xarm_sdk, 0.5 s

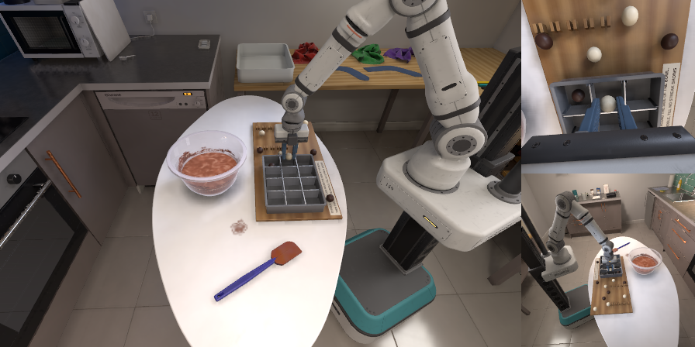R 400 -312 82, 0 0 -100, -92 40 0, 25. Base. Camera 818 307 688, -32 -65 -69, -90 44 1
arm.set_servo_cartesian([399.8, -312.0, 81.6, 179.8, 0.2, -113.6])
arm.set_gripper_position(196)
base.move(0.0, 0.0, 0.0)

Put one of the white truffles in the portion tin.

arm.set_servo_cartesian([398.9, -312.0, 52.5, 179.7, 0.2, -113.6])
arm.set_gripper_position(191)
base.move(-0.1, 0.0, 0.0)
